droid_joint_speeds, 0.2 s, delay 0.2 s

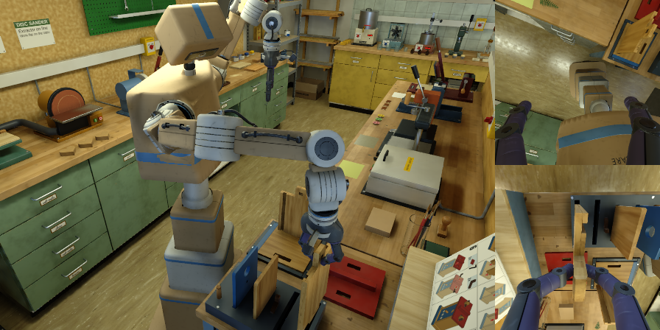R joints 121 48 -130 61 -79 34 -54, 445 -485 228, 7 16 -98, -90 43 0, 6, tips 0 -10 144, 0 13 146. L joints 157 14 -107 105 -72 62 -88, 272 128 427, 0 0 -100, 0 -100 0, 126, tips 0 75 146, 0 -74 147. Torso joints 613. Base. Camera 353 -1064 813, -12 85 -51, 99 14 1

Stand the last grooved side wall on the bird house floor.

[0.05, -0.04, 0.28, 0.90, 0.16, -0.38, 1.99, 1.00, 0.000, 0.000, 0.000, 0.000, 0.000, 0.000, 0.02, -0.02, 0.00, -0.02, -0.01, 0.02, -0.01, 0.00, 0.000, 0.000, 0.000, 0.000, 0.000, 0.000, -0.005, 0.000, 0.000, 0.00]
